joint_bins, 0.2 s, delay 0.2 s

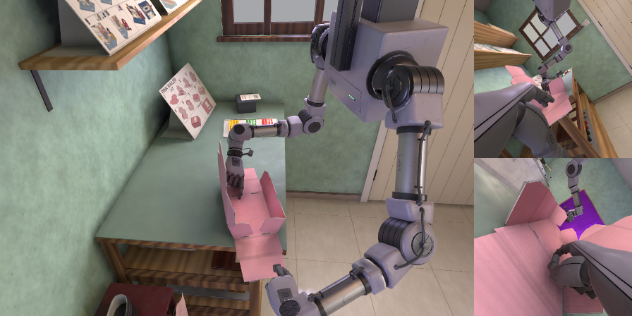R joints -3 8 96 62 -77 -103, 417 -151 797, 36 27 -89, -7 96 26, 0, tips 33 78 94, 27 111 121, 5 40 64, -11 38 58, -27 36 54. L joints 8 36 68 101 -100 -105, 361 346 835, -2 -51 -86, 4 86 -51, 96, tips 15 13 123, 26 -105 125, 5 -106 125, -11 -40 66, -27 -37 59. Torso joints 532. Base. Camera 553 811 1653, -13 -80 -58, -98 19 -4

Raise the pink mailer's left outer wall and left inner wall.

128 128 128 128 128 128 0 128 128 128 128 128 128 128 128 128 128 128 128 128 128 128 137 119 105 106 128 110 255 128 128 128 128 128 128 128 128 128 128 128 128 128 128 128 128 128 128 128
